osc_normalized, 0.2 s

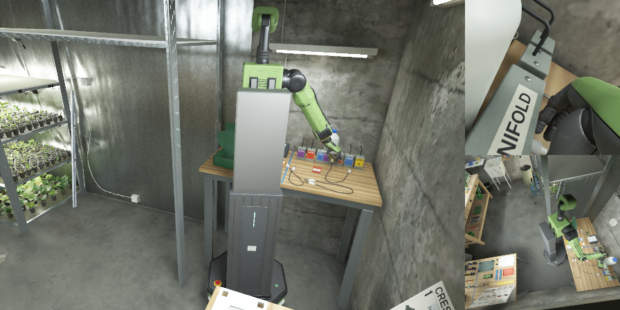R 359 -551 928, 2 -1 -100, -43 -90 0, 27, tips 15 25 124, 24 68 125, 6 67 125, -10 41 66. Base. Camera -1355 130 1688, 92 0 -40, 1 -100 4

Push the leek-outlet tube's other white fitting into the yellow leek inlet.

[-0.011, 0.006, 0.027, -0.005, 0.015, -0.007, 0.46, 0.000, 0.000, 0.000, 0.000, 0.000, 0.000, 0.000, 0.000, 0.000, 0.000, 0.000, 0.000, 0.000, 0.000, 0.000]
